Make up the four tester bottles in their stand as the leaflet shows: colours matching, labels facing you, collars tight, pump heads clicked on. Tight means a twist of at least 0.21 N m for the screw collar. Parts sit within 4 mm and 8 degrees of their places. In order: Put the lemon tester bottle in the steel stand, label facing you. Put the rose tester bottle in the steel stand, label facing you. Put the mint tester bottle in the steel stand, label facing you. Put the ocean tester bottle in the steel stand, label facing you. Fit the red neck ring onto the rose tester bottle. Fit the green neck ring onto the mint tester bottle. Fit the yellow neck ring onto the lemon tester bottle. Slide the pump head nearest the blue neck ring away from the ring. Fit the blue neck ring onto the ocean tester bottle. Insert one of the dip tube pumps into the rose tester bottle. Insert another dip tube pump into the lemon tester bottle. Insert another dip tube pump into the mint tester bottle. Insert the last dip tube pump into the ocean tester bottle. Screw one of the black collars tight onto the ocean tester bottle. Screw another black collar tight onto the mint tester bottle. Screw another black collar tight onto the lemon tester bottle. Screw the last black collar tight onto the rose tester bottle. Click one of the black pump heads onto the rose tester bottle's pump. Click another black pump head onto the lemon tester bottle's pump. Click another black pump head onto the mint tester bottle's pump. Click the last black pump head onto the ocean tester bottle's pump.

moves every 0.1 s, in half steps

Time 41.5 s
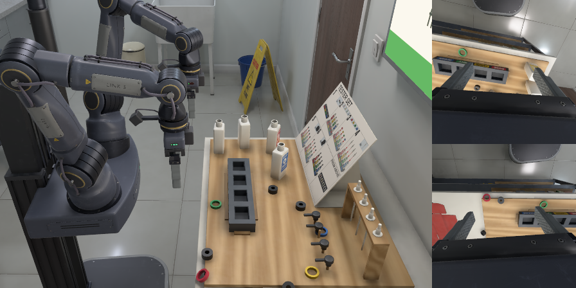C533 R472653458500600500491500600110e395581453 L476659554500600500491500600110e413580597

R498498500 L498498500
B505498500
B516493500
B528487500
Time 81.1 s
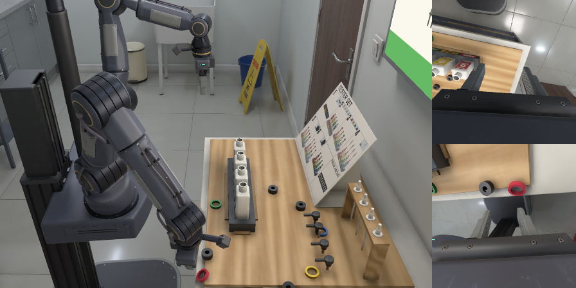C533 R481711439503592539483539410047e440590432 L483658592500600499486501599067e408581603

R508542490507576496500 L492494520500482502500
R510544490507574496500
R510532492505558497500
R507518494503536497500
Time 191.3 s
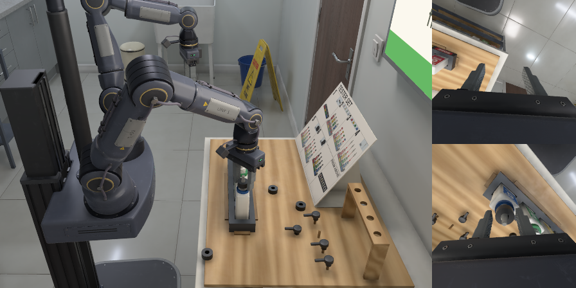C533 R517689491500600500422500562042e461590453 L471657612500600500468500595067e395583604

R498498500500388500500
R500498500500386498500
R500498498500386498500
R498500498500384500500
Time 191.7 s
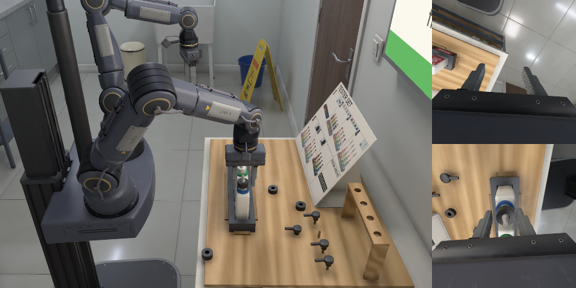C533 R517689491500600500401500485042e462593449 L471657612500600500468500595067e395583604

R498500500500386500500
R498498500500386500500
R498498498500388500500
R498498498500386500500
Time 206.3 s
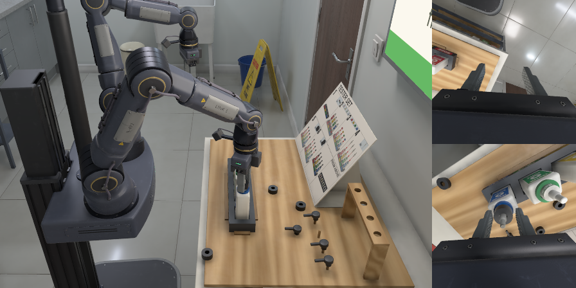C533 R517690491500600500526500597042e459588460 L471657612500600500468500595067e395583604

R498500498500380500500
R498500500500378500500
R498500498500380500500
R498498498500380500500
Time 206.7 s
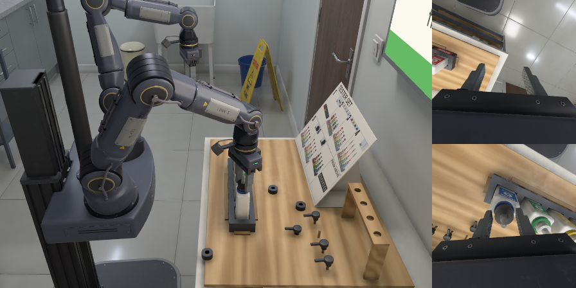C533 R517690491500600500442500581042e461590455 L471657612500600500468500595067e395583604

R498498498500378500500
R498500500500382500500
R498500500500380500500e511516473
R498498500500378500500
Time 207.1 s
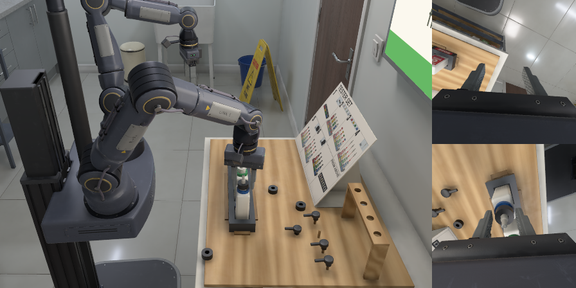C533 R517690491500600500400500508042e462592450 L471657612500600500468500595067e395583604

R500498498500378500500
R498500498500394500500
R498500500500418500500
R498498500500446500500
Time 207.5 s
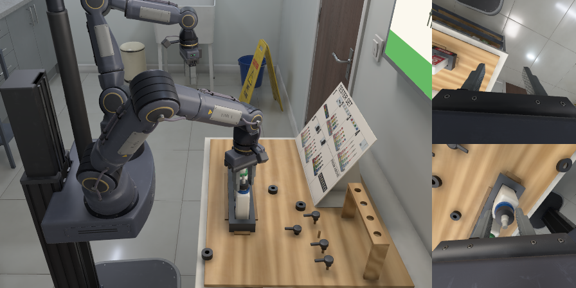C533 R517690491500600500419500442042e464595446 L471657612500600500468500595067e395583604

hold
R498500498500494500500
hold
hold
R498498500502500500477
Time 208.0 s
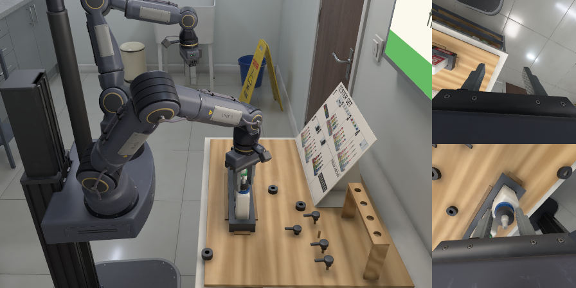C533 R517690491500600500422500437042e464595446 L471657612500600500468500595067e395583604

hold
hold
hold
hold
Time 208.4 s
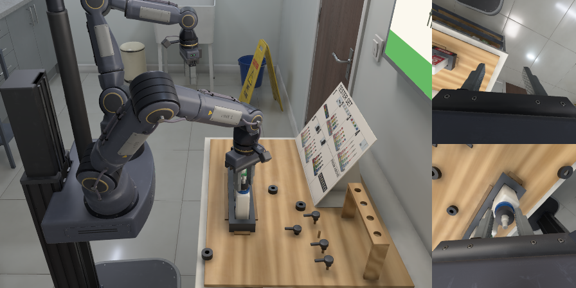C533 R517690491500600501423500437033e464595446 L471657612500600500468500595067e395583604

hold
hold
hold
R498498498500510500500
R498498498500524500500
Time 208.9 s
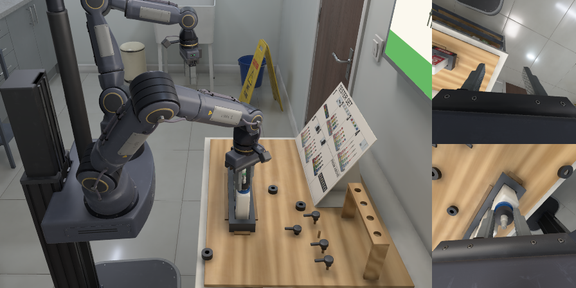C533 R517690491500600501421500439032e464595446 L471657612500600500468500595067e395583604

R500498498500534498500
R500498498498538498500
R500500500500538500500
R498500500500538500500
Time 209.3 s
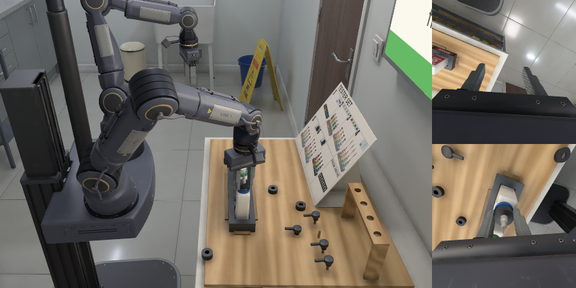C533 R517690491500600500408500461032e464594447 L471657612500600500468500595067e395583604

R498498500500538500500
R498498500500538498500
R498500498500538500500
R498500498500538500500
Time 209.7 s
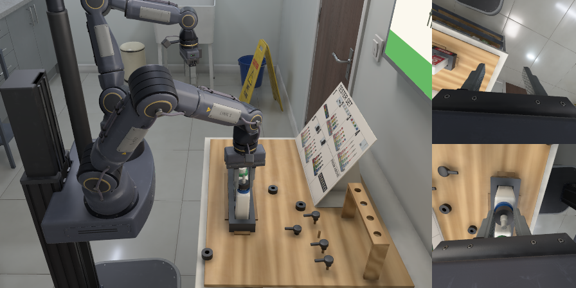C533 R517690491500600500401500489032e463593449 L471657612500600500468500595067e395583604

R498498500500536500500
R498498500500538500500
R498500500500538500500
R498500500500538500500
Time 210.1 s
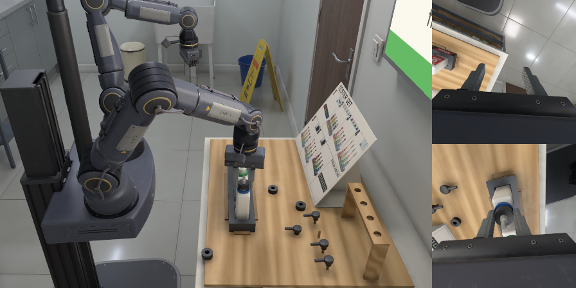C533 R517691491500600500401500516032e463592451 L471657612500600500468500595067e395583604

R498498500502538500500
R500500498502538500500
R498500498500536500500
R498498500500536500500
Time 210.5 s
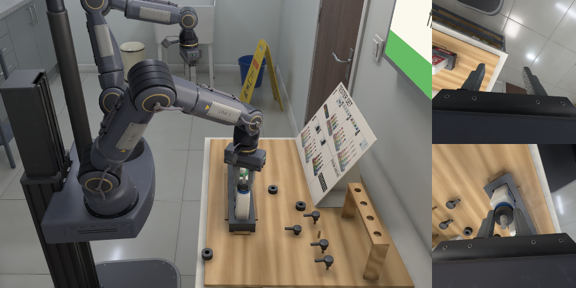C533 R517691491500600500410500543032e462592452 L471657612500600500468500595067e395583604

R498500500500538498500
R498500500500538500500
R498500500500538500500
R500500498502538500500
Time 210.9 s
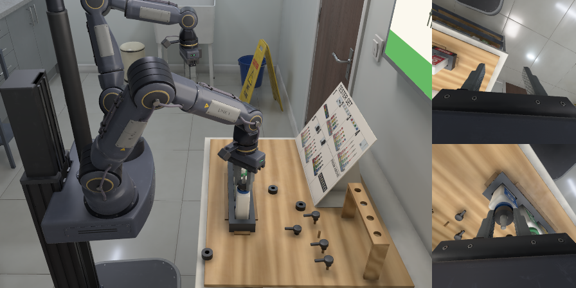C533 R517691491500600500425500566032e462591454 L471657612500600500468500595067e395583604

R498500498502538500500
R498500500500536500500
R498500500500536500500
R498500500500538500500
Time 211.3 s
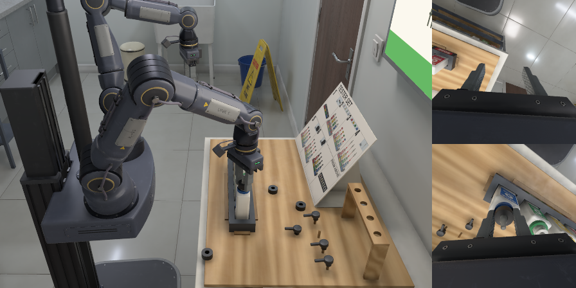C533 R517691491500600500446500584032e461590455 L471657612500600500468500595067e395583604

R498500500502538500500
R498500500502538500500
R498500500502538500500
R498500500500538500500
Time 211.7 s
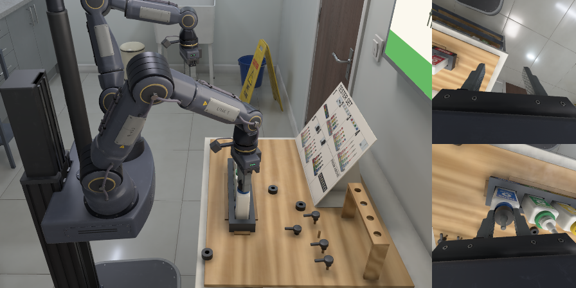C533 R517691491500600500472500596032e461589457 L471657612500600500468500595067e395583604

R498500500500536500500
R498500500502538500500
R498500500502538500500
R498500500502538500500
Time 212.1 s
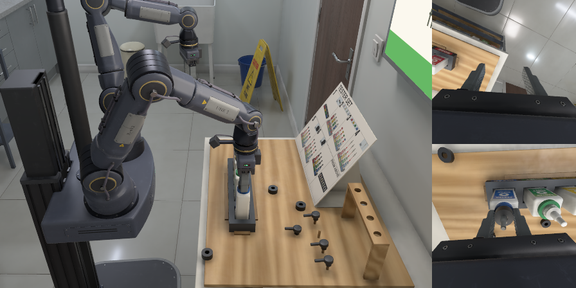C533 R517691491500600500499500600032e460589459 L471657612500600500468500595067e395583604

R500500500502538500500
R500500500502538500500e500500500
R498500500502538498500
R498500500502538498500
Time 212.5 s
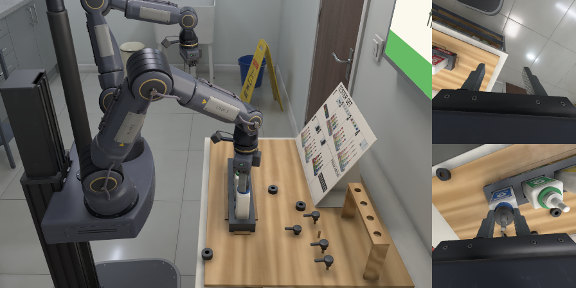C533 R517691491500600500526501596032e460588459 L471657612500600500468500595067e395583604

R498500500502538500500
R500500500502538500500
R498498498500494500500
hold
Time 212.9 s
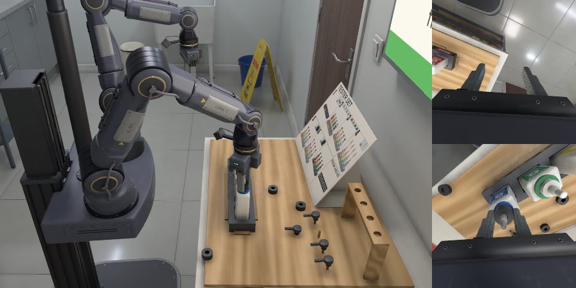C533 R517691491500600500541500591033e460588461 L471657612500600500468500595067e395583604

hold
hold
hold
R498500500500504500500
R498500500500510500500
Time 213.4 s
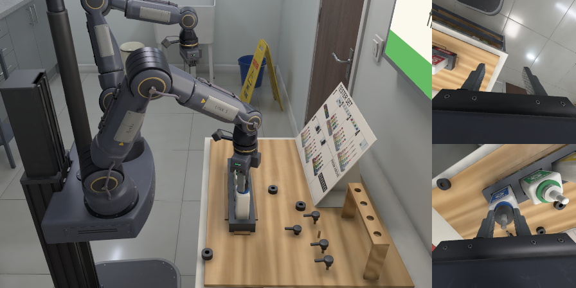C533 R517691491500600500538500593032e459588460 L471657612500600500468500595067e395583604

hold
hold
hold
R498498498500514500500
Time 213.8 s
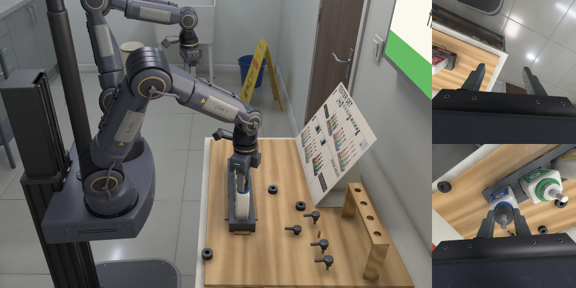C533 R517691491500600500541500591032e460588460 L471657612500600500468500595067e395583604

R498498498500526500500
R498498498500520500500
hold
hold
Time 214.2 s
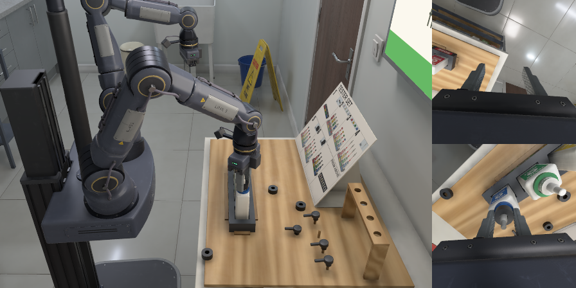C533 R517691491500600500551500586032e459588461 L471657612500600500468500595067e395583604

R500498500500516500500
R498498500500526500500
R498498500500520500500
R498500500500508498500
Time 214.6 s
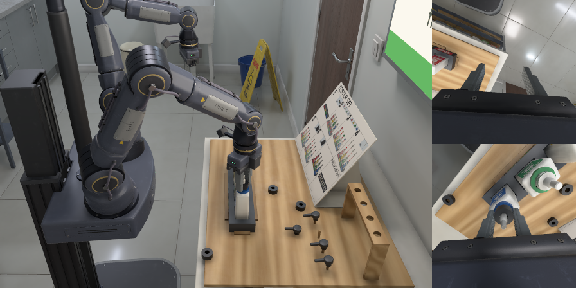C533 R517691491500600500561501579032e459587462 L471657612500600500468500595067e395583604

hold
hold
R500500498500510500500
R500500498500516500500
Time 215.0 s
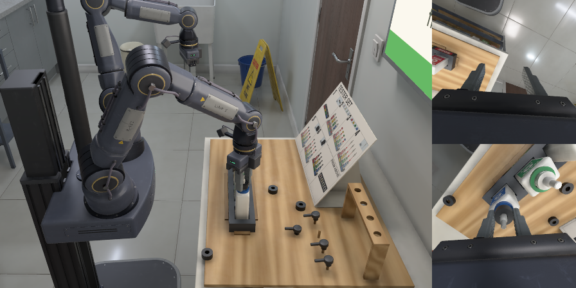C533 R517691491500600499563501578032e459587462 L471657612500600500468500595067e395583604

R498500498500514500500
hold
hold
R498500500500502500513
hold
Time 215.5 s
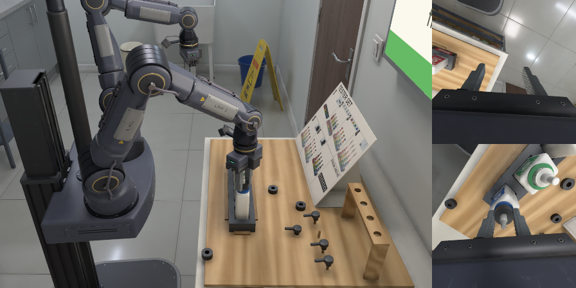C533 R517691491500600499567501574032e459587463 L471657612500600500468500595067e395583604

hold
hold
R498498498
hold
hold
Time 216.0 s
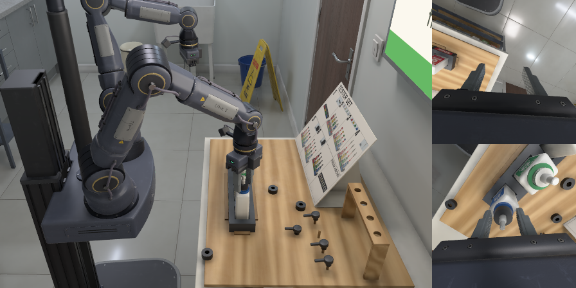C533 R517691491500600499567501574045e459587463 L471657612500600500468500595067e395583604

hold
R498476498502494500500
R497452497502484500500
R489434486500460498500
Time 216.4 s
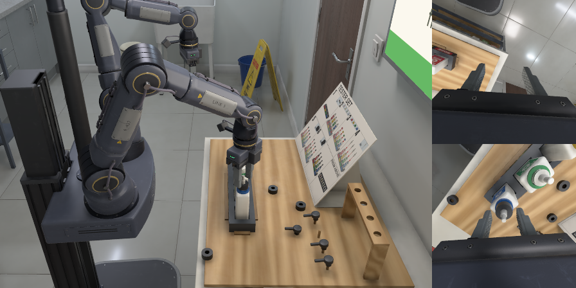C533 R516684490500600500560500580045e457586461 L471657612500600500468500595067e395583604

R480434474500436498503
R466454456500426500500
R454480440500424502500
R449506433500422500500
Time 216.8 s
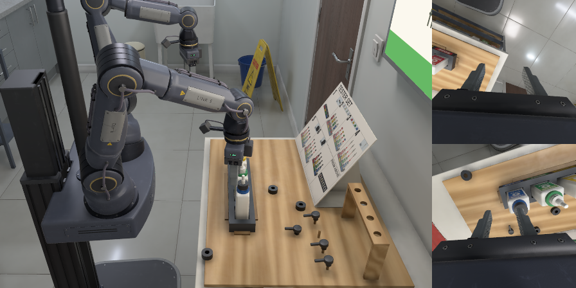C533 R509677480500600500511500599047e446583453 L471657612500600500468500595067e395583604

R449522435500422500500
R452534437498422500500
R454540440498424500500
R457546444500424500500
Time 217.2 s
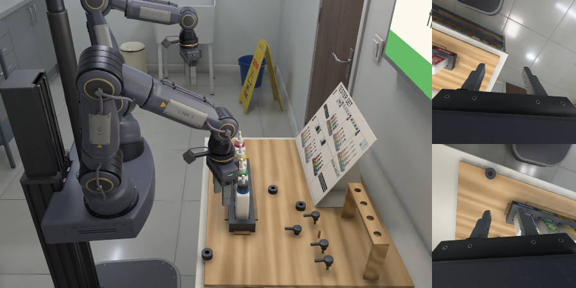C533 R499684467501600500456500590048e437583448 L471657612500600500468500595067e395583604

R460554449500424500500
R464562457500422500500
R469568462498422500500
R475574469498422500500
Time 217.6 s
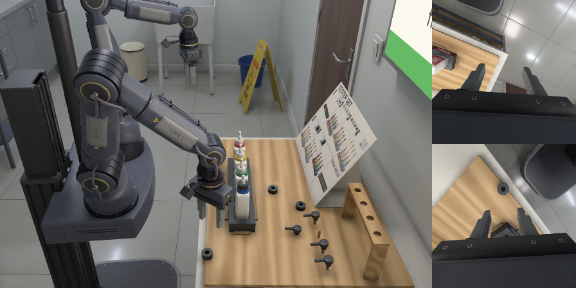C533 R493698458500600500415500552048e438584445 L471657612500600500468500595067e395583604

R480578476500422500500
R486580485500424500500
R490580490500426500500
R495560495500444498500
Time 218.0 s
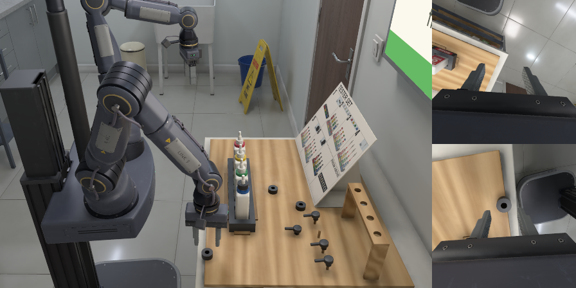C533 R490715455500600500400500501048e450589442 L471657612500600500468500595067e395583604

R497532497500468498500
R498512498500486498500
hold
hold
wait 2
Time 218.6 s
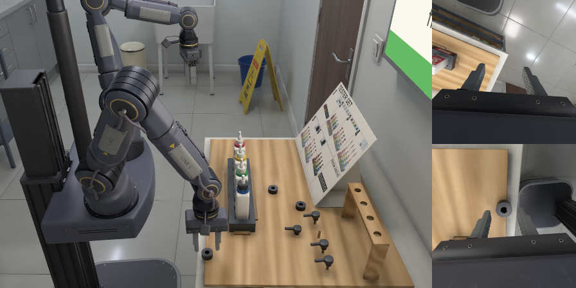C533 R490718455501600500400501491048e454591441 L471657612500600500468500595067e395583604

R498506498
R498516498
R498526498
R498530498500500500472
